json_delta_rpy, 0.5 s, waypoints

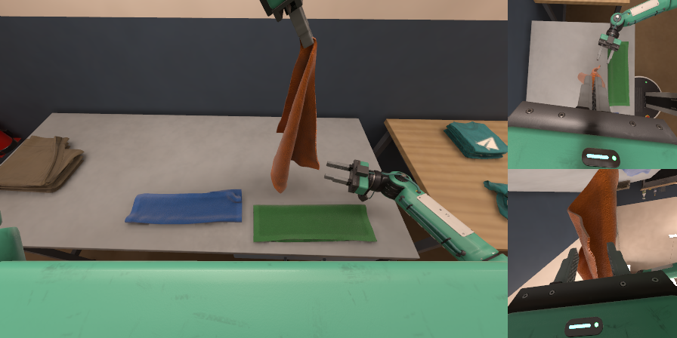R 517 -269 985, 34 94 -7, -94 34 0, 46. L 575 -111 1376, 0 -57 -82, -98 14 -10, 3. Base. Head 0 54. Camera 128 -2 1539, 58 0 -81, 0 -100 0

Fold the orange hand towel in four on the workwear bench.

{"right": {"position": {"x": -5.0, "y": 31.6, "z": -2.4}, "rotation": {"roll": 0.5, "pitch": 0.0, "yaw": -0.1}}, "left": {"position": {"x": -0.4, "y": 0.4, "z": 0.4}, "rotation": {"roll": 0.0, "pitch": 0.1, "yaw": 0.1}, "grip": 0.00}, "base": {"forward": 0.1, "left": 0.1, "turn_left": 0.0}}
